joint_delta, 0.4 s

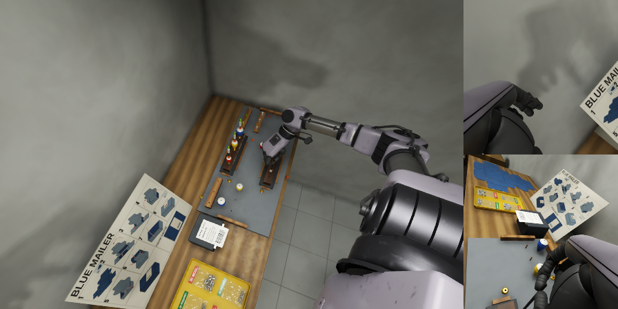R joints -16 58 87 99 -69 -77, 299 -492 193, -14 6 -99, 45 89 -1, 0, tips 16 38 108, 21 52 110, 5 44 70, -11 40 61, -27 38 56. L joints 3 26 131 21 -94 17, 450 340 395, 0 0 -100, -100 0 0, 96, tips 15 12 123, 26 -105 124, 5 -106 125, -16 -106 122, -40 -102 103. Torso joints 751. Base. Head -54 60. Camera 199 -54 987, 29 -40 -87, -81 -58 0

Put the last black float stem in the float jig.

R502494495492495496500t501502499i500497498m500500500r500500500l500500501 L500500500499500500500t500500500i500500500m500500500 B500500500
